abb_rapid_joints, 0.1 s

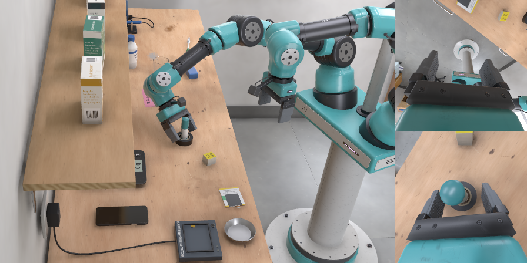R joints -4 66 48 26 81 69, 761 -94 33, -25 69 -68, 94 34 0, 78. L joints -14 31 75 -20 80 19, 665 239 321, 0 0 -100, 0 -100 0, 87. Camera 1564 1270 1200, -43 -68 -59, -87 48 8
T_ROB_R: MoveAbsJ [-3.7,66.3,48.0,26.0,81.1,69.0], vmax, fine, tool0;
T_ROB_R: g_MoveTo 78.0;
T_ROB_L: MoveAbsJ [-14.0,30.8,75.4,-19.7,79.5,18.8], vmax, fine, tool0;
T_ROB_L: g_MoveTo 87.1;

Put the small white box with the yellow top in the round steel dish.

T_ROB_R: MoveAbsJ [-2.7,65.6,44.4,25.5,85.3,70.2], vmax, fine, tool0;
T_ROB_L: MoveAbsJ [-15.2,33.5,77.0,-19.9,75.9,22.1], vmax, fine, tool0;
T_ROB_L: g_MoveTo 81.0;
